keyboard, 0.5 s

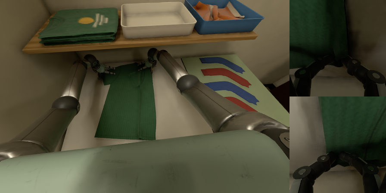R 45 642 695, -5 90 43, -99 0 -11, 3, tips 0 -11 145, 23 102 130, 0 10 146, -23 103 129. L -361 645 633, -5 90 43, -99 -1 -10, 11, tips 0 16 145, 23 -101 130, 0 -13 146, -23 -103 129. Base. Head -6 59. Camera 1413, 0 86 52, 100 0 0

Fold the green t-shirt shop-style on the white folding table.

R> z2 index 0 1 -2 L> d3 x11 thumb 0 -5 0 middle 0 7 0
